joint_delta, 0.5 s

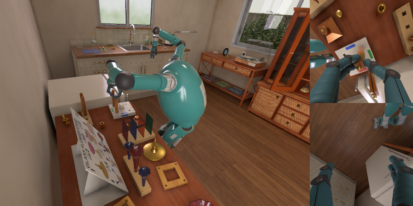R joints 101 119 -45 115 123 -111 -58, 324 -414 330, 0 0 -100, 0 100 0, 126, tips 0 -75 146, 12 74 147, -12 74 147. L joints 115 93 -80 123 -71 86 68, 408 279 175, -4 -4 -100, 97 24 -4, 10, tips 0 15 144, 12 -10 145, -12 -16 146. Torso joints 405. Base. Camera -101 1186 737, 20 -84 -51, -96 -27 8

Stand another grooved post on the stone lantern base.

Ri500500500m500500500 L496500499502496496501507t500504500i500496500m500496500 B500500500
